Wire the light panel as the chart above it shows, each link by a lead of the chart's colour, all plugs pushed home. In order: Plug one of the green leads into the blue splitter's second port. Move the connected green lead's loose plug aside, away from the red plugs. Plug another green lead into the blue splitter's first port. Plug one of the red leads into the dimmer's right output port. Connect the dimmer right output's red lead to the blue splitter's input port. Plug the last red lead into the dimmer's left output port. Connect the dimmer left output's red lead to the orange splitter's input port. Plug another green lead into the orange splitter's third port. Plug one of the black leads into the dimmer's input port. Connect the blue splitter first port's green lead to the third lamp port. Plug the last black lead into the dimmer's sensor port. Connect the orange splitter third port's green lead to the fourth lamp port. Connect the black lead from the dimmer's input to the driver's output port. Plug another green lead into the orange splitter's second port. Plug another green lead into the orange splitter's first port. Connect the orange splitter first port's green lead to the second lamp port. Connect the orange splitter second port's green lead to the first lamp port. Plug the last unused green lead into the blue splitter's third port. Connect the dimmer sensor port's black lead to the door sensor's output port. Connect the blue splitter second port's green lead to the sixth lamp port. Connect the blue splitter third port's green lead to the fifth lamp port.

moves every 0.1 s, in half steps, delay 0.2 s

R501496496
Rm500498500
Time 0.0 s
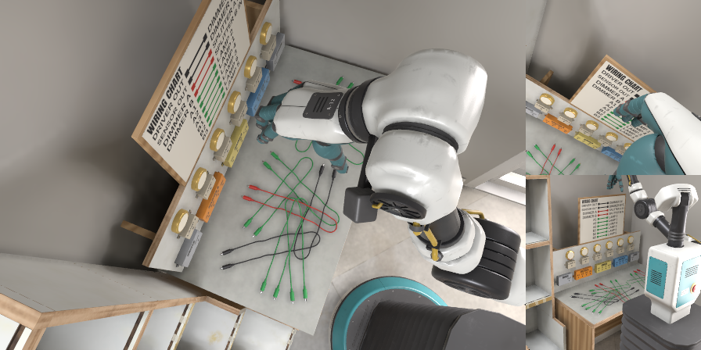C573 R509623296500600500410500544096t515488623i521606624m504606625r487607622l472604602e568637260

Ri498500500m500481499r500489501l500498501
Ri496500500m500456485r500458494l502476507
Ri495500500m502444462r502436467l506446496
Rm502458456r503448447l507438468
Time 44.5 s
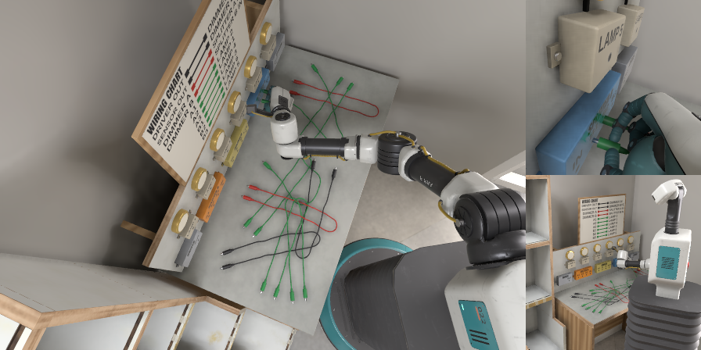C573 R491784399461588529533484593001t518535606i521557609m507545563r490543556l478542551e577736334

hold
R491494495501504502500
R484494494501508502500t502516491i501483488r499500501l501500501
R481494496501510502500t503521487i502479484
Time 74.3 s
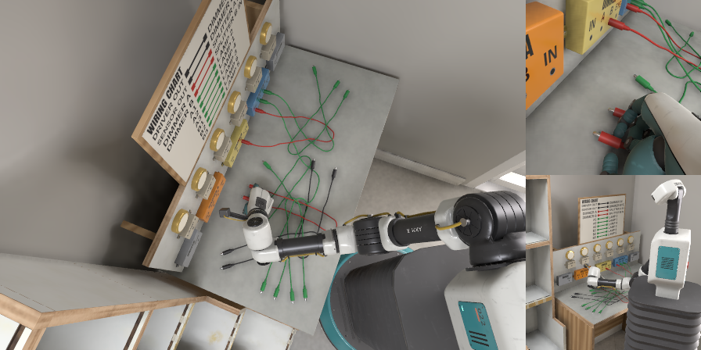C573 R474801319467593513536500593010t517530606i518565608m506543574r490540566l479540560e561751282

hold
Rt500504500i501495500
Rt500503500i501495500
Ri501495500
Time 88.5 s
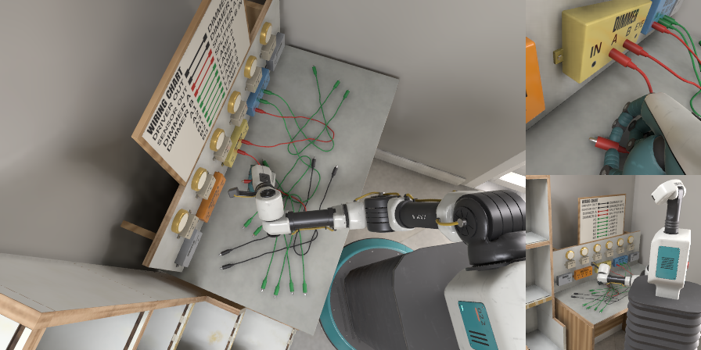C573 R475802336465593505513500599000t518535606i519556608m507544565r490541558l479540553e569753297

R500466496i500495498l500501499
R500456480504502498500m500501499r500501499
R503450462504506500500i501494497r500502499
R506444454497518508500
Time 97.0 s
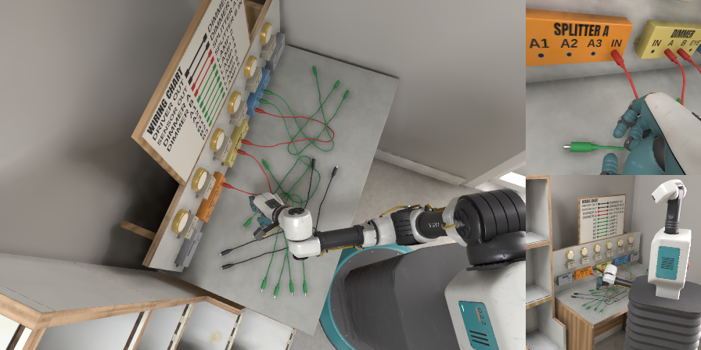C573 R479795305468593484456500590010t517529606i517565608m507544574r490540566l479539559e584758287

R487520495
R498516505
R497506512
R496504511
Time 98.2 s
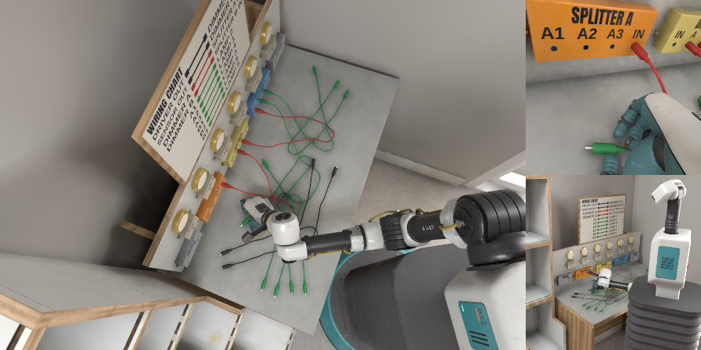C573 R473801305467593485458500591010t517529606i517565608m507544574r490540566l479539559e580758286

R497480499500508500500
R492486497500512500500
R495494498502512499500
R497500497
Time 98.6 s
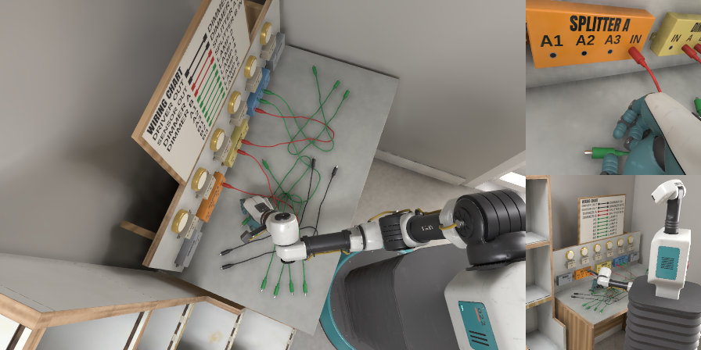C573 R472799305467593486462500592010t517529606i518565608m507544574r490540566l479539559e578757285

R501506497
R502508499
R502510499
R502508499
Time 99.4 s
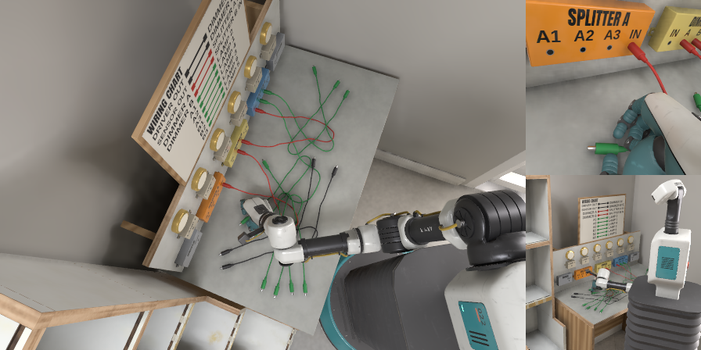C573 R472801305467593488465500593010t518529606i518565608m507544574r490540566l479539559e577757284

hold
Ri501495500
Ri500495500
Ri500497500
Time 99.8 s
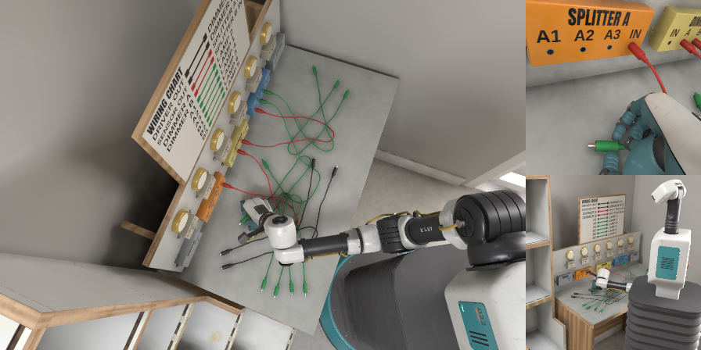C573 R472802305467593487465500593003t518533606i519560608m507544574r490540566l479539559e577757284

Rt500500499i500497498
Rt500504497i501495497m500500497r500500497l500500498
Rt501507496i502493496
Rt500504498i501496498m500500497r500500497l501500497
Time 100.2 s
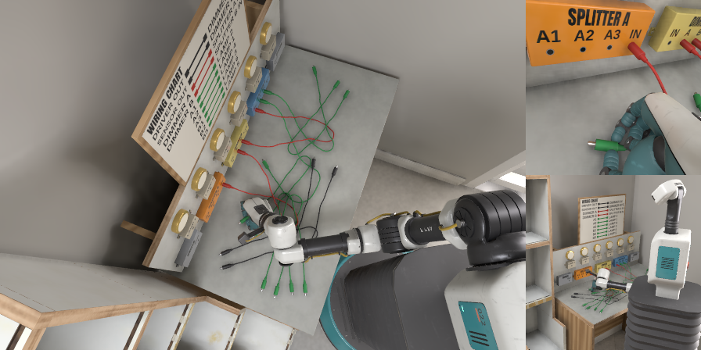C573 R472802305467593487465500593002t518533606i518558607m507544573r490540565l479539559e577757284

Rt500503499i500497499m500500497r500500497
Rm500500497l501501498
Rm500500497r500500497l500500498
Rm500500497r500500497l500500498
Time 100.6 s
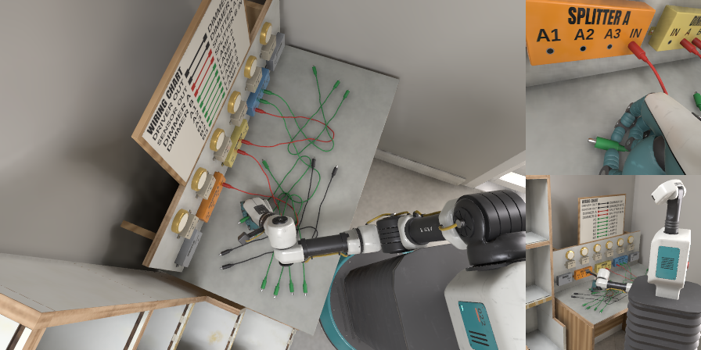C573 R472802305467593487464500593001t518534606i519557607m507544569r490540561l479539556e577757284

hold
R499492498i501496499m500500497r500501498l500501498
R499486498t500504498m500500497r500501498
R499476498i501495498l500501498
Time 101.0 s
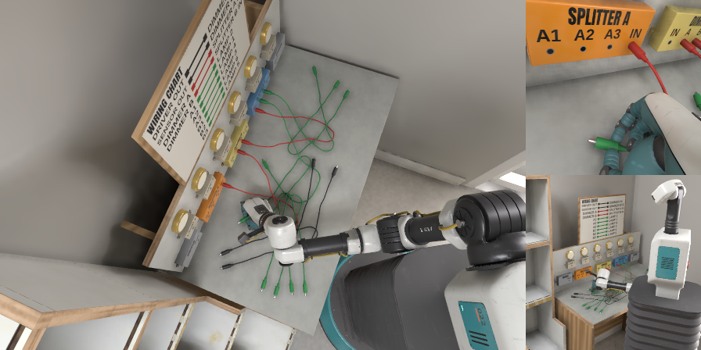C573 R472802305467594487465500593001t518534606i519557607m507544566r490540559l479540553e577757284

R502466499t500505498m500501498r500501498
R502448499503510503500
R501432502507524506500
R497422508508540508500r499502499l500501499
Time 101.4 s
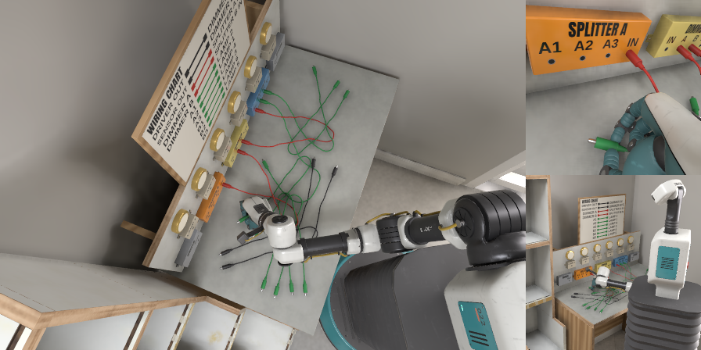C573 R472796305466593488466499594002t518534606i519557608m507545563r490541557l478541551e577757284

R496424515509552509500t500506497i501494497
R494434520509560509500t500507497i501493497
R494448525509564511500t500508496i501492496
R490466526511566510500t501509495i502491496
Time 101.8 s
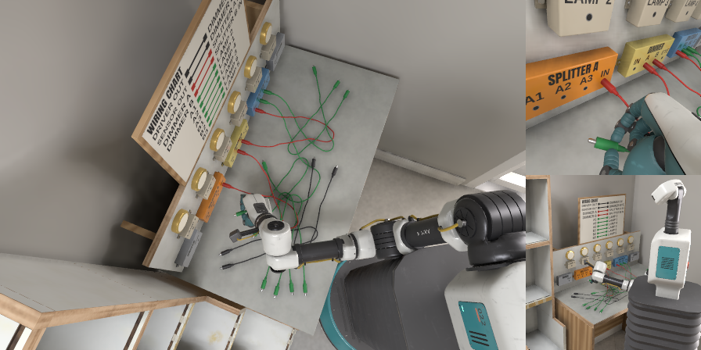C573 R471783308460591504495493600001t518534606i519557607m507545563r490543556l478542551e571755279

R487482525513566510500t500508496i501493497
R486504522511556506500i501494497
R484520518511546504500t500505498i500496498
R488530512508530503500
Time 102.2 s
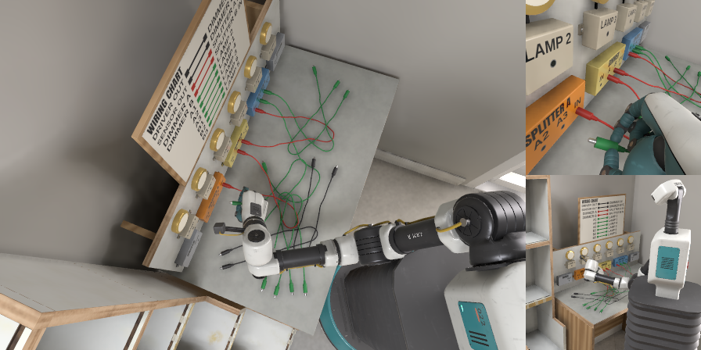C573 R468779314461588527536487593001t518534606i519556608m507545563r490543556l478542551e558750275

R492528506505518502500
R499518503
hold
hold
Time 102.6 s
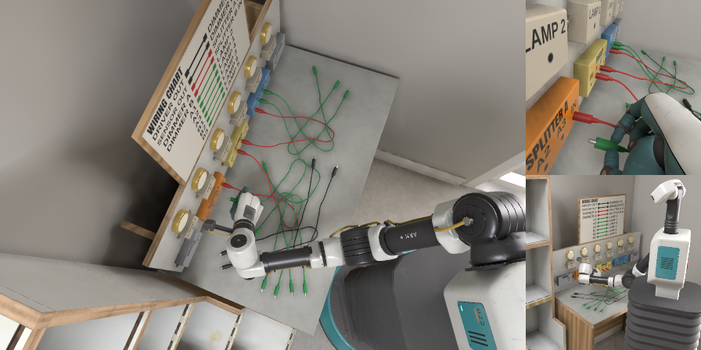C573 R466785316464586536549484586001t518534606i518557608m507545563r490543556l478542551e551746275

hold
hold
hold
hold
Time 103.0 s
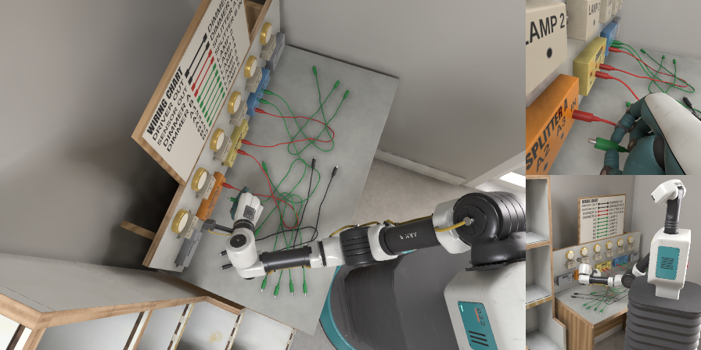C573 R466785316464586536549485586001t518534606i518557608m507545563r490543556l478542551e551746275

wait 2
R490496502
R481498506
R474498510
R475500509
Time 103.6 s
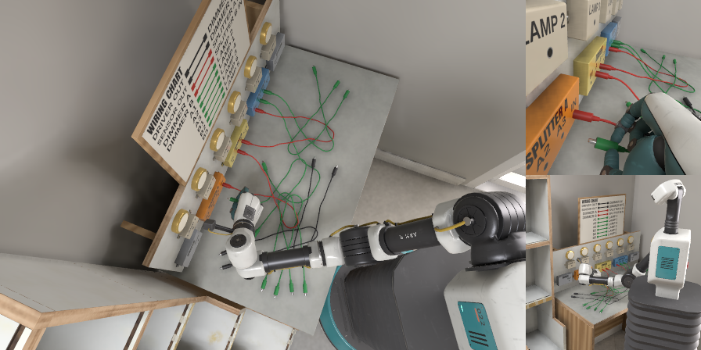C573 R465785317464586536549485586001t518534606i518557608m507545563r490543556l478542551e549744275

R479498507i501494498
R485496507
R487496506
R491494504
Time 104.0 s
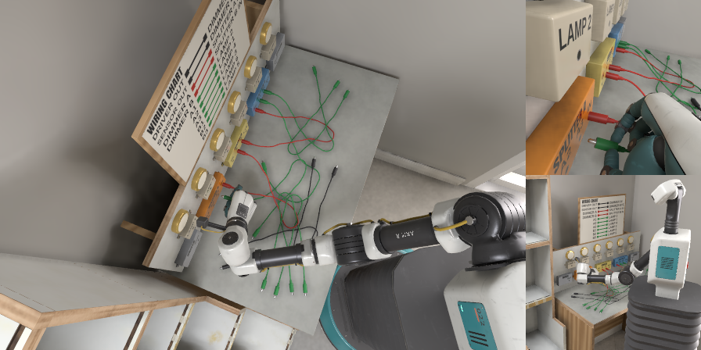C573 R461786318464586536549484586001t518534606i518556608m507545563r490543556l478542551e544741276

R491488500t500507497i501494497
R492482497t501508496i502493496
R496484495t501506497i501494497
Rt501507497
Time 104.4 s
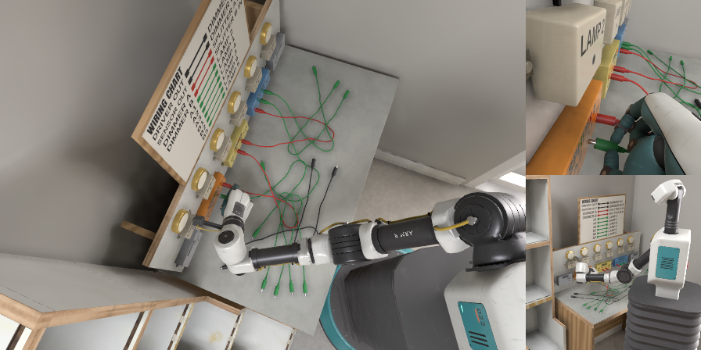C573 R459785319464586536549484586001t517534607i518556608m507545563r490543556l478542551e542739276

Rt502508496i501492496
Rt502509495i502491495
Rt502510495
Rt502511495i502489494
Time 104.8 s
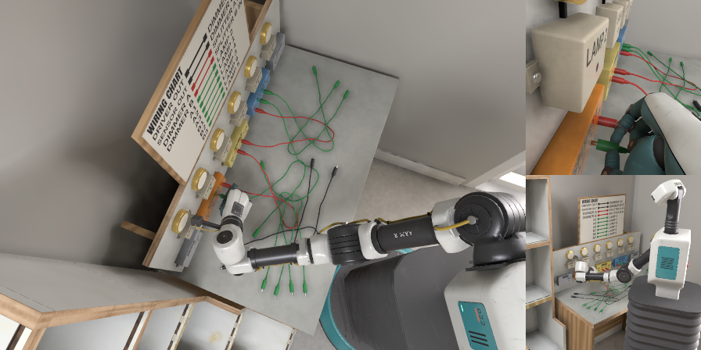C573 R458784319464586536549485586001t517534606i519556608m507545563r490543556l478542551e542739275

Rt502512494i502489493
hold
hold
hold
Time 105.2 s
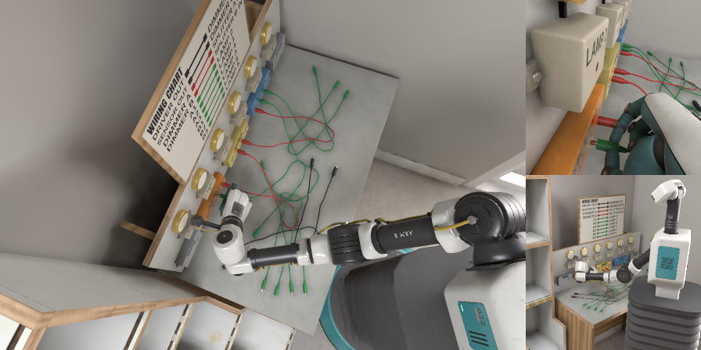C573 R458784319464586536549485586001t517535606i519556608m507545563r490543556l478542551e542739275

R496494502500494500500t503514493i503487492l500500501
R493494503499490498500t503520487i504481486r500500501
R489494505499486498500t504522486i505480485
R487494506499488498500i505479485
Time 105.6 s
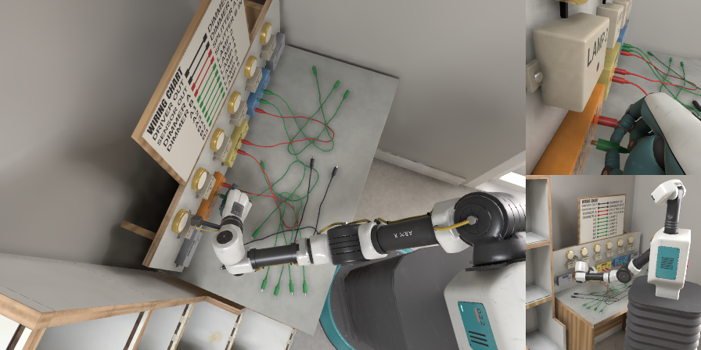C573 R458784319464587535546484587000t516535606i519556608m507545563r490543556l478542551e543740276

R485494505500492500500r500500499
R483494505l501500499
hold
hold
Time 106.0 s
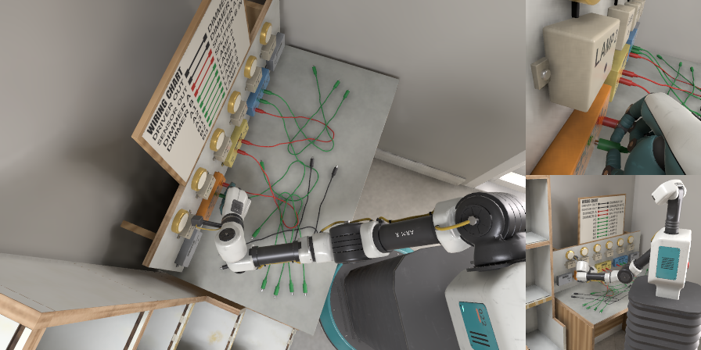C573 R457784319463587533542484590000t515536606i518556608m507545563r490543556l478542551e543740277

hold
hold
hold
hold
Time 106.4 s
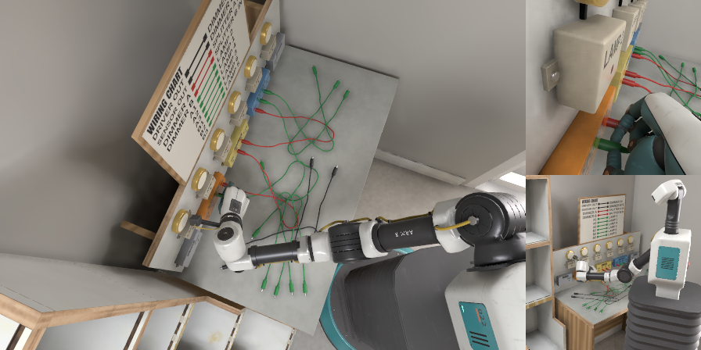C573 R456784320463587533541484590000t515536606i518556608m507545563r490543556l478542551e543740277

hold
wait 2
R496494500t504514493i503486491
R497494499t501502499i501497499
R499494498t500498500i500502500
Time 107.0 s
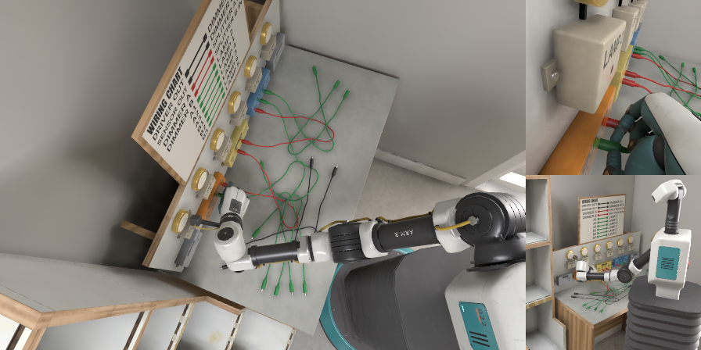C573 R456784320463587533541484590000t515536606i518556608m507545563r490543556l478542551e543740277

Rt500496500i499504500
Rt501494500i499507499m500500502r500499501l500499501
Ri499507500m500499506r500499502l501497503
Rt502499500i500504499r500498506l500499504
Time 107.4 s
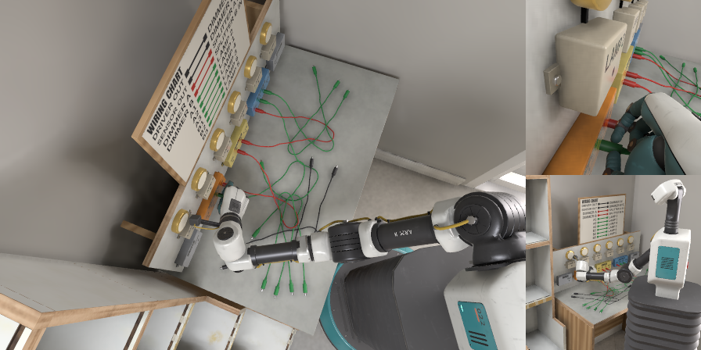C573 R455783320462587532541484590006t515531606i518560608m507545563r490543556l478541551e543740277

Rt501500500i499504500m500500506r500499504l500499503
R505492496t501500500i499503500m499500506l500500506
R506484493r500498503
R509472490i500501500r500498503
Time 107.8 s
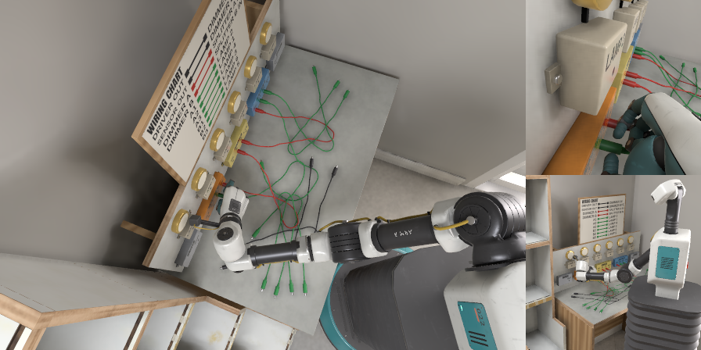C573 R456783320463587532541484590010t517530606i517565608m507544571r490541561l478539555e543740277

R514466487500498500500i500499500r500499503
R528466479501492502500i500498500m500500501r500500502l501500501
R540474467501484502500
R548482446495470498500r500501501
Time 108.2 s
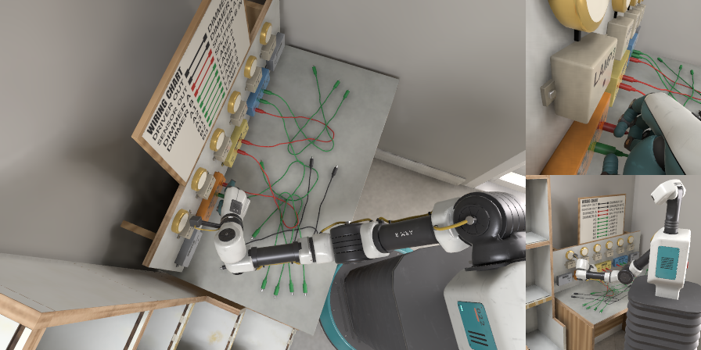C573 R458778317462587532540485590011t517529606i517566608m506544574r490539564l478539559e546742276

R545490425489454494500r500501501
R536504409484444489500r500501501
R526518405484438488500
R511534407484436488500
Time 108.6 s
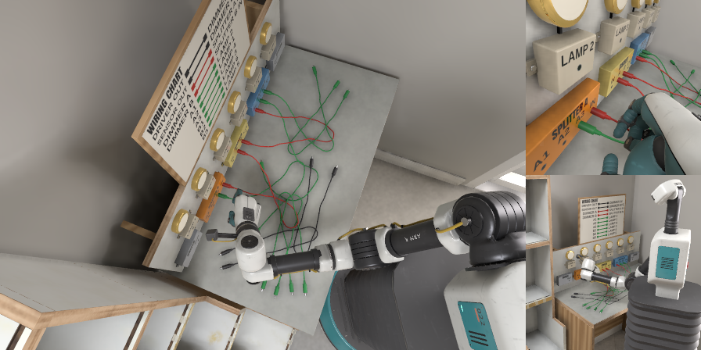C573 R466777305458590516515489598010t517529606i517565608m506543574r490540565l479539560e561751271

R503546413486438489500
R495554430490446491500
R490556448493458494500
R491550465497472497500
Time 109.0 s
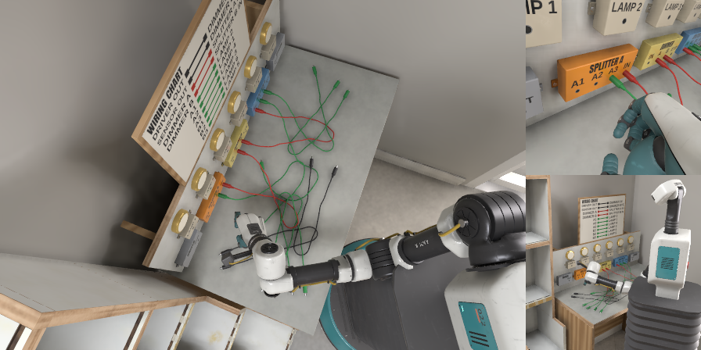C573 R467785288464593492476499597010t517529606i517565608m506543574r490540566l479539560e570754267

R496536476500484500500
R501518487
hold
hold
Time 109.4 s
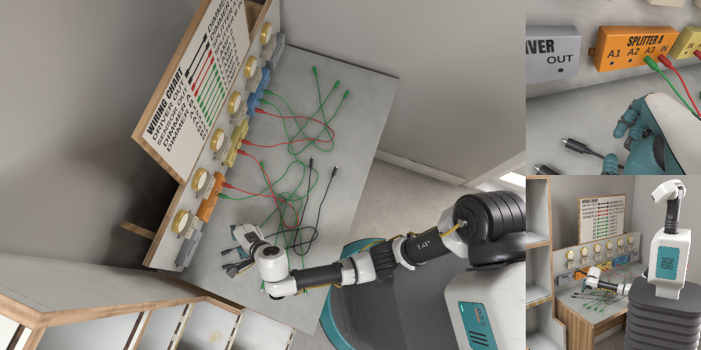C573 R466793282467593487463500593010t517529606i517565608m506543574r490540566l479539560e572755266

R502498499500500500500
hold
R492502497
R474508492
R459514487
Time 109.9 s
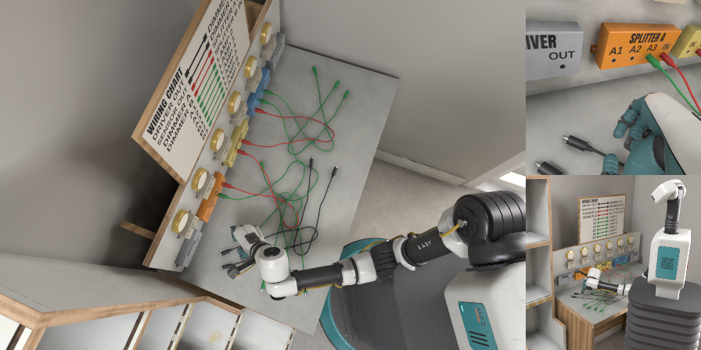C573 R465794282467593487463500593010t517529606i517565608m506543574r490540566l479539560e571754266

R454516485
R464518488
R482520493
R496518500
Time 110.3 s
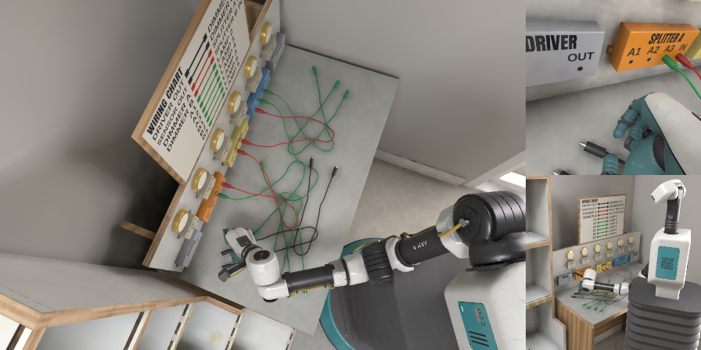C573 R457797280467593487463500593010t517529606i517565608m506543574r490540566l479539560e564751265

R498510505
R499504507
R500504504
R502506499
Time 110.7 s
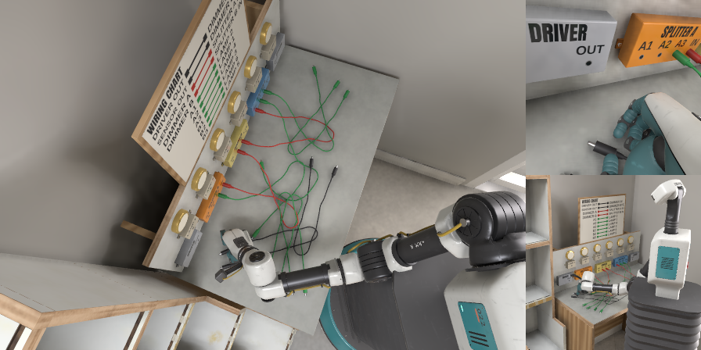C573 R456800281467593487463500593010t517529606i517565608m506543574r490540566l479539560e562751266

R501506497
R501502497
hold
Rt501500501
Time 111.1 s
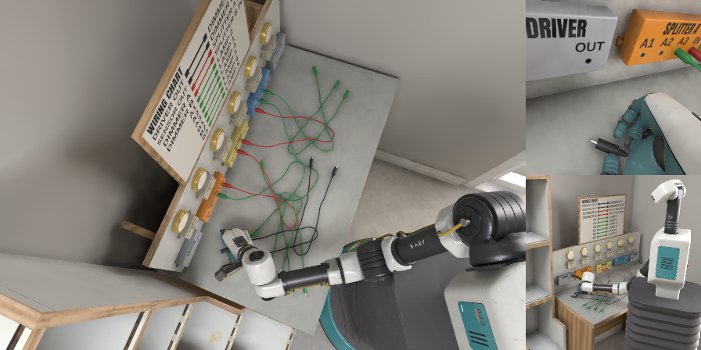C573 R456801281467593487463500593010t517529606i517565608m506543574r490540566l479539560e562751267

hold
hold
hold
hold
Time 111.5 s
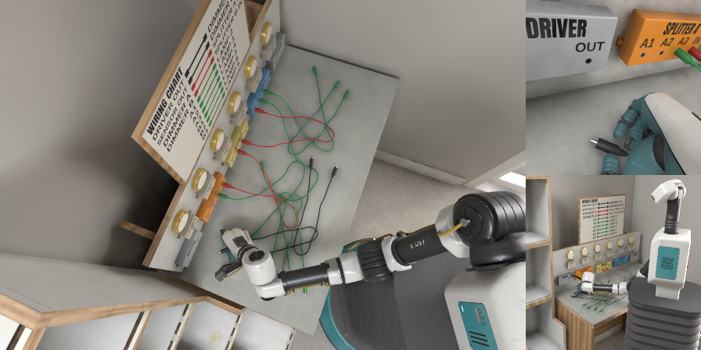C573 R456801281467593487463500593010t518529606i517565608m506543574r490540566l479539560e562751267

R502500499
Rt500504500i501495500
hold
Rt500504500i501495500
Ri500495500
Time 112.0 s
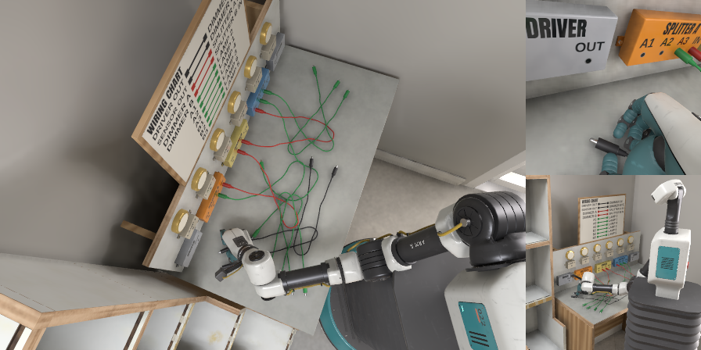C573 R456801281467593487463500593007t518531606i518563608m506543574r490540566l479539560e562751267

Rt499502500i500495500
Rt499501500i500495500
Rt500500499i501498499
Rt500504497i501496497m500500497r500500498l500500498
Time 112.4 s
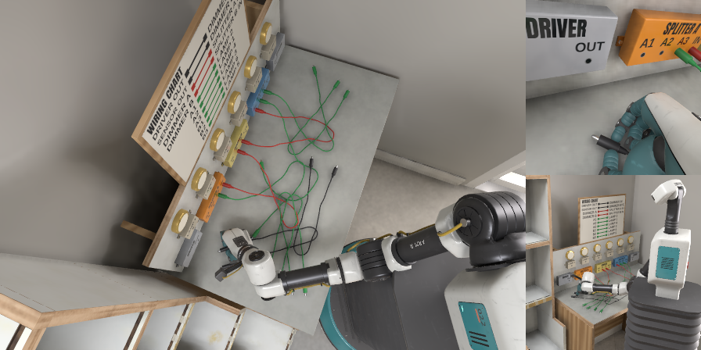C573 R456801281466593487463500593002t518533607i518558608m506544574r490540566l479539560e562751267

Rt501508496i502493495r500500497
Ri501493496m500500497l501500497
Rt501506498i501494498m500500497r500500497
Rt500503500i500497500m500500497r500500497l501501497
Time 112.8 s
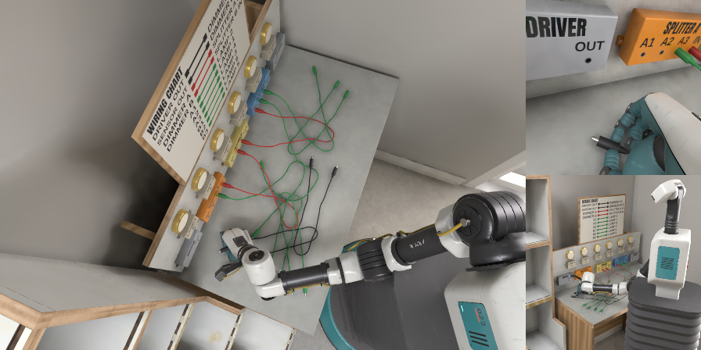C573 R456802281467593487463500593001t518534605i519557607m506544572r490540564l479539558e562751267

Rt500503499i500496499m500500497
Rt500504498m500500497r500500497l500500498
Rt501505497i501494497m500500497l500500498
Rt501507497i501493497m500500497r500501497l500500498
